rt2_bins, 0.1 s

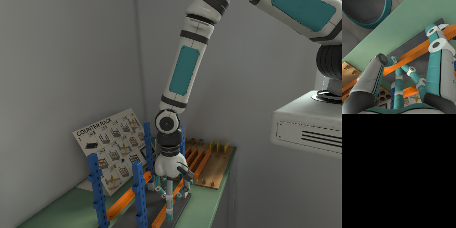R 418 291 938, 0 0 -100, 93 36 0, 10, tips 0 -14 146, 89 -29 145, 7 10 146, -7 10 145, -90 -29 145. Base. Camera -13 699 1368, 69 -67 -26, -71 -71 -5

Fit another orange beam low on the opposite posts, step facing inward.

0 129 129 128 128 130 128 255 128 128 128 128 128 128 128 128 128 128 128 128 128 128 128 128 128 128
